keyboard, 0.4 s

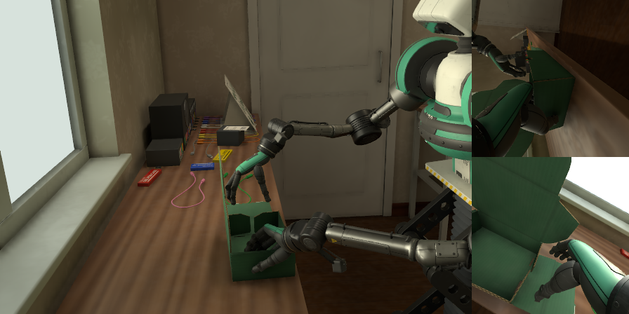R 16 514 1247, 2 97 -25, -100 0 -9, 85, tips 15 -4 125, 21 96 126, 4 97 125, -12 96 121, -28 94 107. L 22 576 982, -73 68 7, -9 1 -100, 4, tips 16 -34 124, 23 -52 126, 5 -52 125, -12 -51 121, -27 -50 109. Base. Camera 1371, -1 30 96, 100 5 0

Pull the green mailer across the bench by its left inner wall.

R> d18 r7 w70 i3 q24 j4 x22 thumb 0 4 0 index 0 -6 0 middle 0 -7 0 ring 0 -7 0 little 1 -6 1 L> x4
